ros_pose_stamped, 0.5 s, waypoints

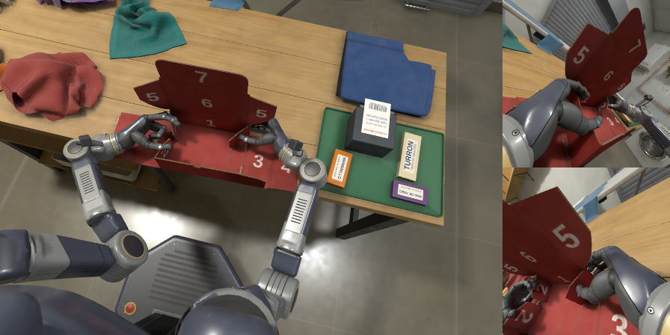R 539 -132 836, -5 95 -31, 100 3 -4, 37, tips 15 23 123, 21 73 125, 4 76 124, -12 73 121, -27 75 109. L 458 56 853, -2 -99 -15, -98 5 -17, 51, tips 30 -19 124, 24 -85 125, 10 -86 125, -10 -41 64, -21 -40 58. Base. Camera 165 -201 1610, 33 3 -95, 23 -97 5
right_pose: {position: {x: 0.5390, y: -0.1316, z: 0.8362}, orientation: {x: -0.571, y: -0.573, z: -0.396, w: 0.435}}
right_gripper: {position: 0.0369}
right_thumb: {thumb_x: 0.0153, thumb_y: 0.0227, thumb_z: 0.1234}
right_index: {index_x: 0.0210, index_y: 0.0730, index_z: 0.1248}
right_middle: {middle_x: 0.0043, middle_y: 0.0761, middle_z: 0.1245}
right_ring: {ring_x: -0.0120, ring_y: 0.0733, ring_z: 0.1215}
right_little: {little_x: -0.0271, little_y: 0.0755, little_z: 0.1095}
left_pose: {position: {x: 0.4580, y: 0.0556, z: 0.8533}, orientation: {x: 0.482, y: -0.585, z: 0.493, w: 0.427}}
left_gripper: {position: 0.0513}
left_thumb: {thumb_x: 0.0296, thumb_y: -0.0192, thumb_z: 0.1239}
left_index: {index_x: 0.0238, index_y: -0.0852, index_z: 0.1253}
left_middle: {middle_x: 0.0102, middle_y: -0.0858, middle_z: 0.1255}
left_ring: {ring_x: -0.0096, ring_y: -0.0408, ring_z: 0.0642}
left_little: {little_x: -0.0214, little_y: -0.0396, little_z: 0.0581}
base: {forward: 0.0000, left: 0.0000, turn_left: 0.000}

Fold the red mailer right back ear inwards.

right_pose: {position: {x: 0.5352, y: -0.1242, z: 0.8355}, orientation: {x: -0.577, y: -0.567, z: -0.419, w: 0.412}}
right_gripper: {position: 0.0261}
right_thumb: {thumb_x: 0.0152, thumb_y: 0.0274, thumb_z: 0.1227}
right_index: {index_x: 0.0208, index_y: 0.0675, index_z: 0.1249}
right_middle: {middle_x: 0.0044, middle_y: 0.0701, middle_z: 0.1245}
right_ring: {ring_x: -0.0122, ring_y: 0.0662, ring_z: 0.1215}
right_little: {little_x: -0.0270, little_y: 0.0685, little_z: 0.1095}
left_pose: {position: {x: 0.4571, y: 0.0567, z: 0.8423}, orientation: {x: 0.484, y: -0.582, z: 0.492, w: 0.431}}
left_gripper: {position: 0.0610}
left_thumb: {thumb_x: 0.0153, thumb_y: -0.0089, thumb_z: 0.1241}
left_index: {index_x: 0.0237, index_y: -0.0845, index_z: 0.1253}
left_middle: {middle_x: 0.0061, middle_y: -0.0855, middle_z: 0.1256}
left_ring: {ring_x: -0.0097, ring_y: -0.0409, ring_z: 0.0637}
left_little: {little_x: -0.0215, little_y: -0.0398, little_z: 0.0582}
